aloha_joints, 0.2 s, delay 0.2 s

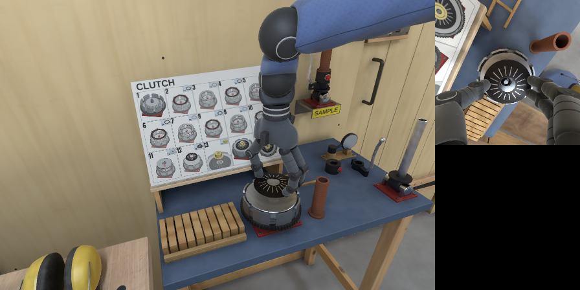R joints 114 20 -119 87 -72 24 -45, 853 -89 133, -1 -1 -100, -94 -34 2, 74, tips 0 -47 176, 15 50 178, -15 50 178. Torso joints 608. Base. Camera 438 234 535, 80 -33 -50, -41 -91 -6
[1.998, 0.347, -2.076, 1.526, -1.257, 0.415, -0.781, 0.48, 0.000, -0.047, 0.176, 0.015, 0.050, 0.178, -0.015, 0.050, 0.178, 0.608, 0.000, 0.000, 0.000]

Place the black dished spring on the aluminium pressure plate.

[1.993, 0.349, -2.074, 1.528, -1.250, 0.410, -0.779, 0.39, 0.000, -0.026, 0.173, 0.015, 0.032, 0.176, -0.015, 0.032, 0.176, 0.608, 0.000, 0.000, 0.001]
